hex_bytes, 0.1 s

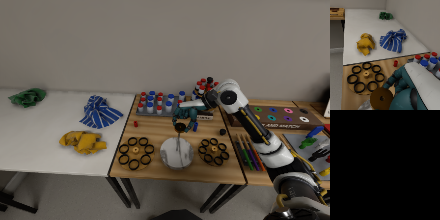R 70 423 363, -30 87 -40, -79 0 61, 26, tips 15 18 124, 14 72 125, 6 45 63, -10 42 57, -22 41 51. Base. Head -20 39. Camera 642, 1 68 73, 100 -2 0

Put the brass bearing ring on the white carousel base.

7908028CA800800800E3A800800800800800800800800800800800800800800800800800800800800
